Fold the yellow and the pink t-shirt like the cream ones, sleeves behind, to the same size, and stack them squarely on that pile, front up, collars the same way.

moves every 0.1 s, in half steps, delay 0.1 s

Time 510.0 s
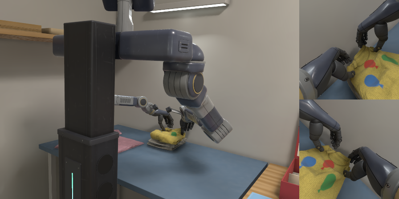C509 R553603606495594533526470592035t515522624i521572625m504572625r487573621l472574609e569566488 L532603620533594505420530448035t515478625i521428625m504428625r488427622l472425609e424557571

R504498504 L504498506
R504498502 L504498504500500498500
hold
R500498498
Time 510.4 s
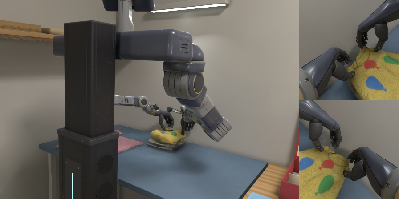C509 R554603607495594533526470592035t515522624i521572625m504572625r487573621l472574609e568565489 L533603622534594504420531448035t515478625i521428625m504428625r488427622l472425609e425557572

R500498498
hold
L500496498
R500490498 L500490498
R500478496 L500482498
R500466496 L500472498
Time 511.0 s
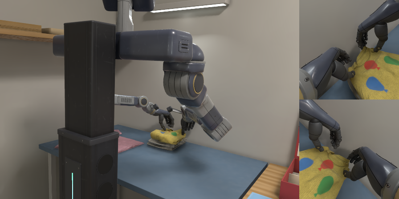C509 R554602607495594533526470592036t515522624i521572625m504572625r487573621l472574609e569565489 L533602622533594504420531448035t515478625i521428625m504428625r488427622l472425609e424556572

R502460496e514484504 L500464498e498478512
R502460492e516480504 L498462498500500502500
R502464484496496498500e516484500 L494464498500500504500
R500466472494494496500e518488492 L484466498502500506500
